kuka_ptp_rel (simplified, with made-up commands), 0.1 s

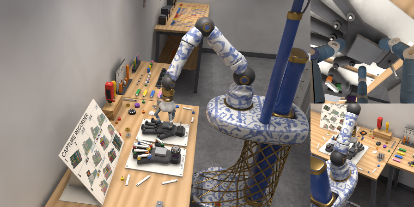R joints 2 38 24 118 -29 30 -138, 441 122 77, -1 1 -100, -100 1 1, 66, tips 0 -41 146, 35 21 147, -36 21 147. Torso joints 590. Base. Camera 295 1400 1013, 14 -83 -54, -98 -18 3

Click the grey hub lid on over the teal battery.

PTP_REL {A1 0.12, A2 0.00, A3 0.11, A4 -0.13, A5 0.06, A6 0.18, A7 -0.11}
